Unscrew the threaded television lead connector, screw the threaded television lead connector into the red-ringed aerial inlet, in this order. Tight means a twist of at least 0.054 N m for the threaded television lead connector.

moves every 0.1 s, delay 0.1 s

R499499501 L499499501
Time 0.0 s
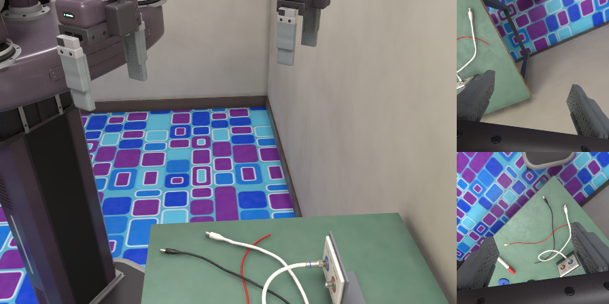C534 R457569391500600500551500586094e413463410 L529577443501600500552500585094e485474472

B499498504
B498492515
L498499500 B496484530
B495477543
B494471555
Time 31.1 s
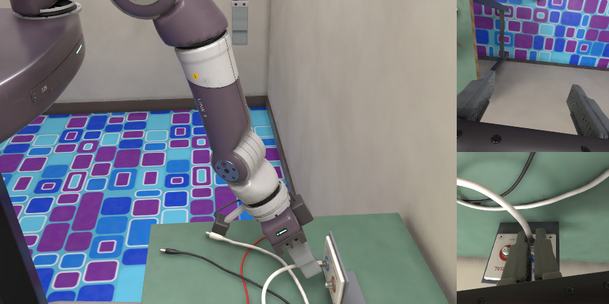C534 R531640376551584483494523597011e475528383 L504577470500600500503500600094e451475474

R501498498469499498500
R501498497467499498500
R501497498466499498500
R501497498466499498500
R500497498468498499500
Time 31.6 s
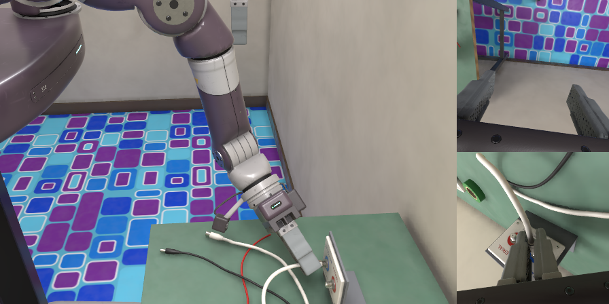C534 R531640375553558439496574567011e478540401 L504577470501600500503500600094e450475474

R498497499474498499500
R496498499482499499500
R496498499491499499500
R496499500
R496499500500500500500
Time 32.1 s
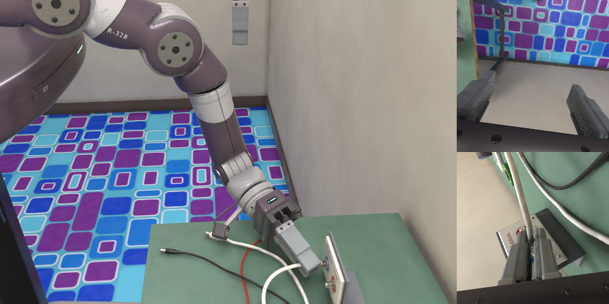C534 R531639374556532423498593537011e475557409 L504577470500600500503500600094e450474474

hold
hold
R498500500511500501508
R500501501522500501500
R502501501533500501500
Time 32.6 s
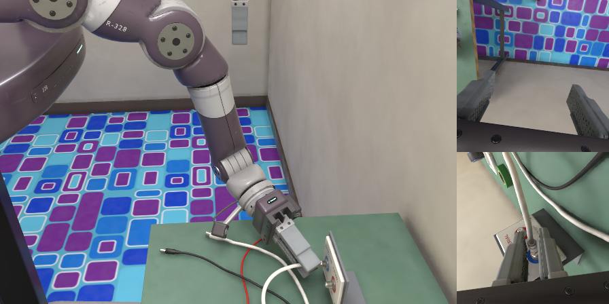C534 R531639375555541428496588547019e475554408 L504577470500600500503500600094e450474474

R502502501542500502500
R501501502546500503500
R500500503545500503500
R498499502535501503500
R498499500523501502500
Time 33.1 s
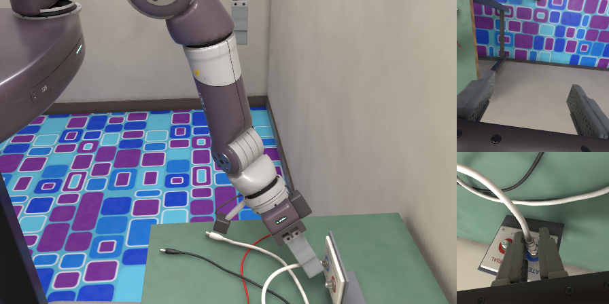C534 R531640376552581475494533594019e477530390 L504577470500600500503500600094e451475474

R500499501517500501500
R501499502516499500500
R501498500516500500500
R500498499517500501500
R500499501521500501500
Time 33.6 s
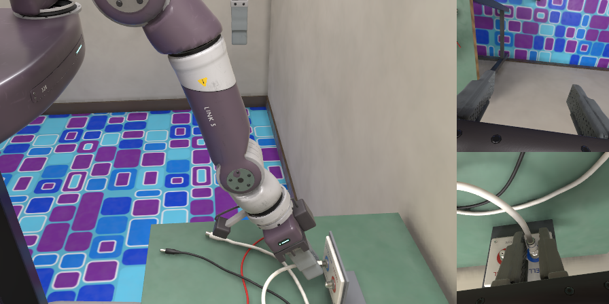C534 R531640376550586504494499600019e473528376 L504577470501600500503500600094e451475474

R499500503525500501500
R498499503527499501500
R499498503533499501500
R499497504541500502500
R496497504541499503500
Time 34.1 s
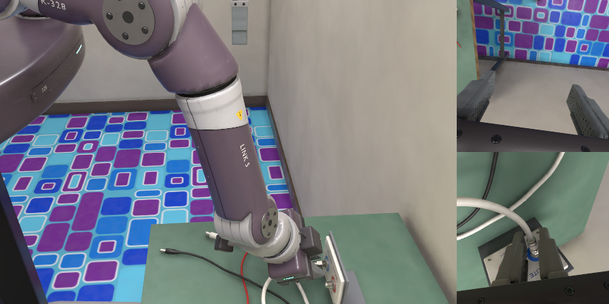C534 R532640378548576544494453588019e478531361 L504577470501600500503500600094e450475474

R496497502534499502496
R497497501522500501500
R498497501509500500496
hold
R499499501501500499497
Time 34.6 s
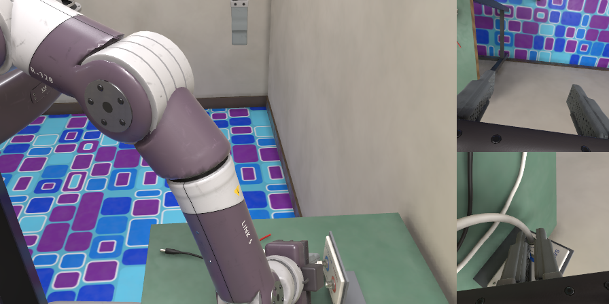C534 R531640378545554571497422562011e475547349 L504577469501600500503500600094e450474474

hold
hold
R498499500495500500500
R499500500487500499500
R500500500478500498500
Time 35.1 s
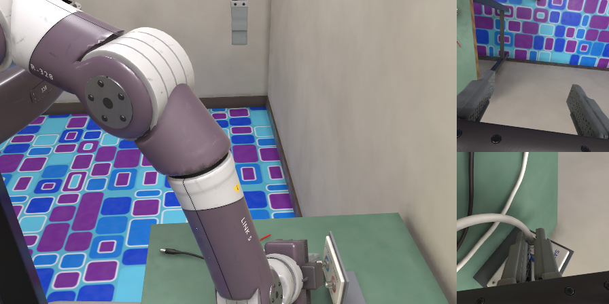C534 R531640378546557568496425566011e475547349 L504577469500600500503500600094e450475474

R500501499471500498500
R501501498467499498500
R501500498466499498500
R501500498469499499500
R501499498475499499500
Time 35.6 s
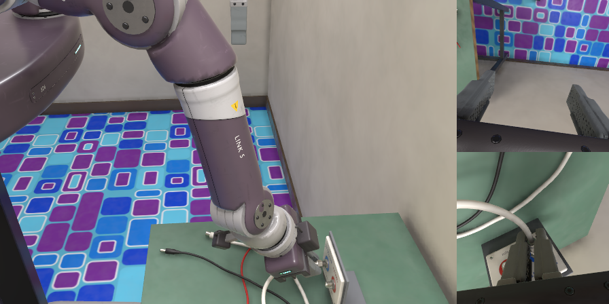C534 R531640377549583527495472596011e478530363 L504577470501600500503500600094e451475474

R501499498478499498500e484501529 Le500499500
R501499498480499498500
R501498499484499499500
R501498500486499499500
R501499500486499499500
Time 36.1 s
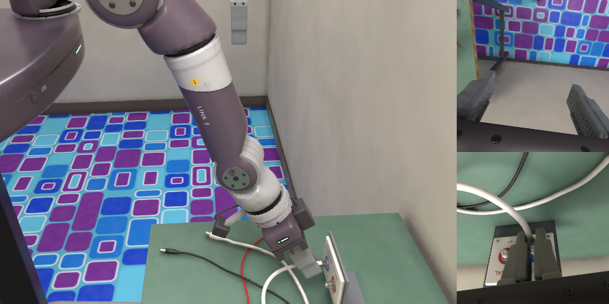C534 R531641376551586494494511599011e471530379 L504577470501600500503500600094e451475474

R501499500485499499500
R501498499479499498500
R501498498471499498500
R501498497467499498500
R500497497466499498500
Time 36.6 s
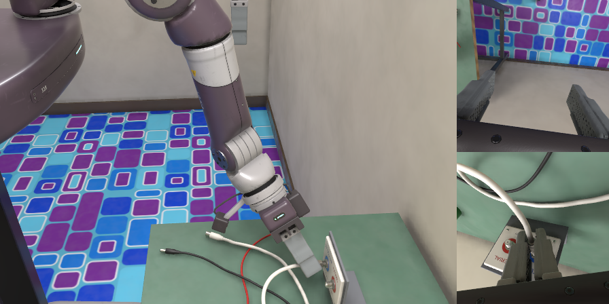C534 R531640375553575459495551586011e477532392 L504577470501600500503500600094e451474474

R500497498466499498500
R500497498467499499500
R498497498472499499500
R496497499479499499500
R496498499488499499500
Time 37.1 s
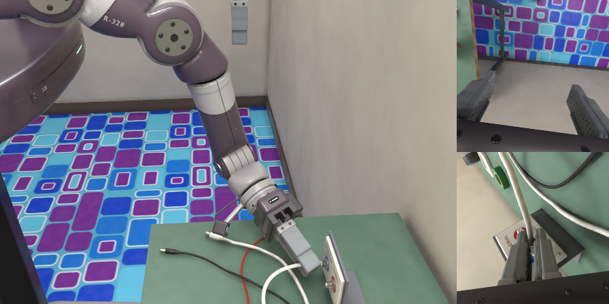C534 R531639374555538425497590544011e475552408 L504577470501600500503500600094e451474474

hold
hold
hold
R496499500502500500508
R498500500510500501500
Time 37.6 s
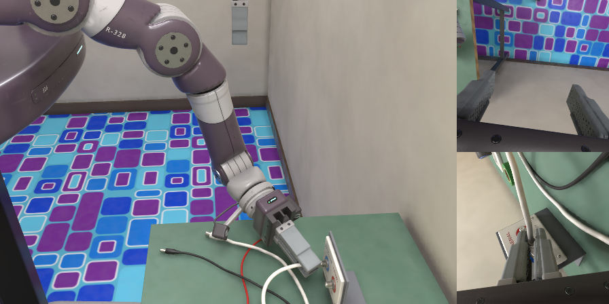C534 R531639374555533424497592538019e474557409 L504577470500600500503500600094e450474474

R501500501521500501500
R503501501533500501500
R502502501542500502500
R501502502546500503500
R499501503545500503500
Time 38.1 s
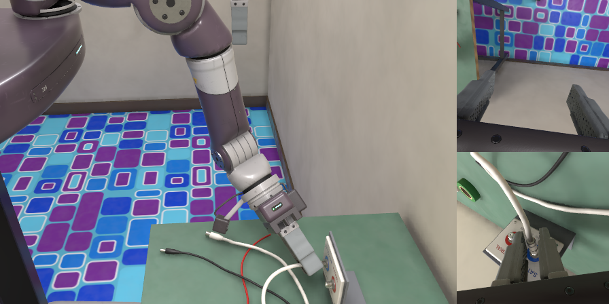C534 R532640375555569452495560580019e477539400 L504577470500600500503500600094e451474474

R497499502533501503500
R497499500520500502500
R500499501515500501500e488501481 Le501500500
R501499502514500501500
R500498502513499500500
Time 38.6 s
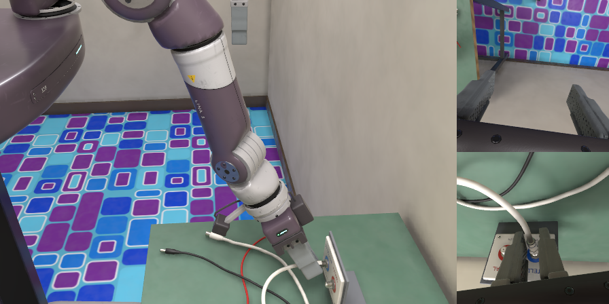C534 R531640377551585489494516598019e473529383 L504577470500600500503500600094e451474474

R499499499512500500500e492504485
R499499499512500501500
R501499501517500501500
R500500503524500501500
R498500504529499501500
